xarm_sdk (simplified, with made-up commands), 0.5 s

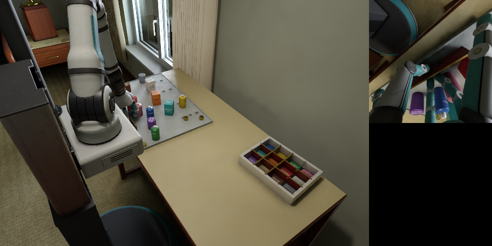R 260 291 38, 16 0 -99, 99 -5 16, 20, tips 0 -18 146, 113 -36 129, 10 15 146, -11 15 146, -113 -37 129. Base. Camera -45 -661 799, 43 64 -64, 83 -55 0
arm.set_servo_cartesian([259.7, 291.4, 38.1, 170.9, -0.4, 87.2])
arm.set_gripper_position(107)
arm.move_thumb(0.0, -17.7, 146.3)
arm.move_index(113.0, -36.4, 129.1)
arm.move_middle(10.3, 14.9, 146.3)
arm.move_ring(-10.7, 14.6, 146.4)
arm.move_little(-112.9, -36.6, 128.8)
base.move(0.0, 0.0, 0.0)

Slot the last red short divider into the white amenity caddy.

arm.set_servo_cartesian([259.6, 291.1, 37.9, 170.9, -0.4, 87.2])
arm.set_gripper_position(9)
arm.move_thumb(0.0, -4.9, 143.4)
arm.move_index(117.1, -37.8, 124.9)
arm.move_middle(5.5, 7.4, 143.8)
arm.move_ring(-5.1, 7.1, 144.0)
arm.move_little(-113.5, -37.2, 128.3)
